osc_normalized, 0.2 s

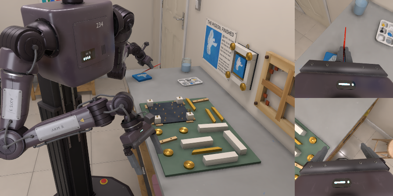R 440 -95 145, 50 0 -87, 0 -100 0, 110. L -104 749 81, 17 66 -73, 97 -25 0, 4. Base. Camera 792 -640 725, -49 73 -47, 83 56 1

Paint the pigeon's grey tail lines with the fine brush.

[0.000, 0.000, 0.000, 0.000, 0.000, 0.000, -1.00, 0.076, 0.020, -0.005, -0.208, 0.052, 0.002, 0.88, 0.000, 0.000, 0.000]
